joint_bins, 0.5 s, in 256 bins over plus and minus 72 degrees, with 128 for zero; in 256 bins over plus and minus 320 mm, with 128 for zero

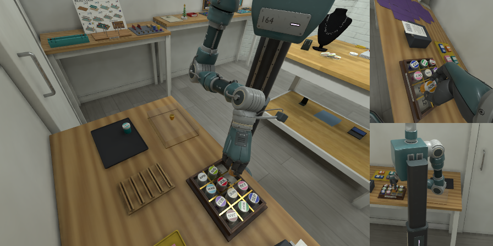R joints 5 13 -51 113 -9 -75 36, 377 78 100, -1 0 -100, 94 33 -1, 17, tips 15 24 124, 15 66 125, 6 45 63, -10 42 56, -22 42 51. Torso joints 901. Base. Camera 735 96 586, -61 -38 -69, -56 83 4

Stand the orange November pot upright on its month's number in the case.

125 128 127 116 125 142 131 4 128 128 128 128 128 128 128 128 128 128 128 128 128 128 128 128 128 128 128
